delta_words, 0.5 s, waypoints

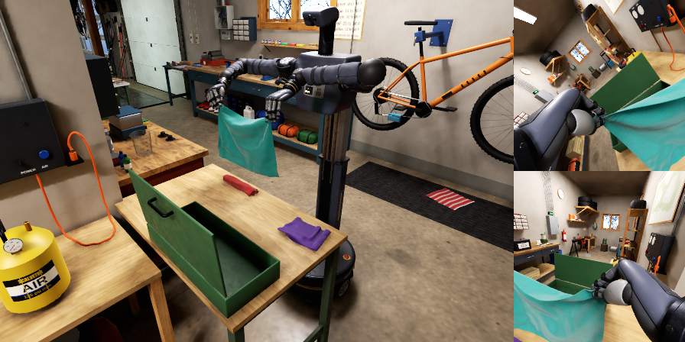R -187 403 1458, 21 72 -66, -67 -39 -63, 0, tips 16 44 125, 23 52 126, 6 49 127, -13 47 122, -28 49 110. L 45 398 1209, -23 93 -30, 71 37 60, 0, tips 14 -48 123, 24 -54 127, 3 -45 124, -12 -47 122, -28 -49 109. Base. Camera 926, -1 46 89, 100 2 0

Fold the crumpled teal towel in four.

R down 2 away 1 tipaway 1 ccw 1t503534483i495478490m499489494r500501500l500500500 L down 4t505475485i495523489m502506497r500499500 B500500500
